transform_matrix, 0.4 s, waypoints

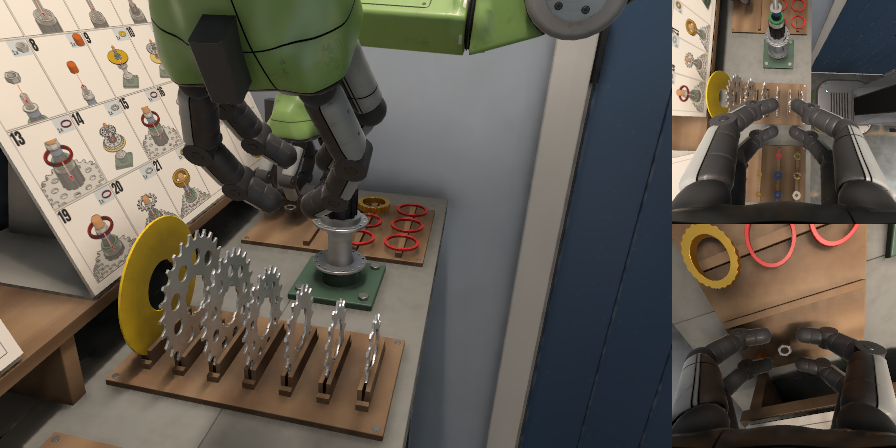R 613 -239 21, 0 0 -100, 27 96 0, 24, tips 19 -20 130, 18 20 131, -18 20 131, -18 -20 130. L 497 129 190, 0 -53 -85, -100 0 0, 12, tips 18 14 147, 18 -14 146, -18 -14 146, -18 14 146. Base. Camera 397 435 300, 22 -89 -41, -97 -24 2
right matrix: -0.963 0.268 0.002 0.613 0.268 0.963 0.004 -0.239 -0.001 0.005 -1.000 0.021; gripper: 0.024; thumb: 0.019 -0.020 0.130; index: 0.018 0.020 0.131; middle: -0.018 0.020 0.131; ring: -0.018 -0.020 0.130
left matrix: 0.002 -1.000 0.003 0.497 -0.850 -0.003 -0.527 0.129 0.527 -0.001 -0.850 0.190; gripper: 0.012; thumb: 0.018 0.014 0.147; index: 0.018 -0.014 0.146; middle: -0.018 -0.014 0.146; ring: -0.018 0.014 0.146
base: 0.000 0.000 0.000

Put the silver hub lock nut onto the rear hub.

right matrix: -0.966 0.260 0.007 0.613 0.260 0.966 0.002 -0.239 -0.006 0.004 -1.000 0.001; gripper: 0.015; thumb: 0.019 -0.015 0.130; index: 0.018 0.015 0.131; middle: -0.018 0.015 0.131; ring: -0.018 -0.015 0.130
left matrix: 0.002 -1.000 0.004 0.498 -0.846 -0.004 -0.533 0.129 0.533 -0.002 -0.846 0.189; thumb: 0.018 0.014 0.146
base: 0.000 0.001 -0.001
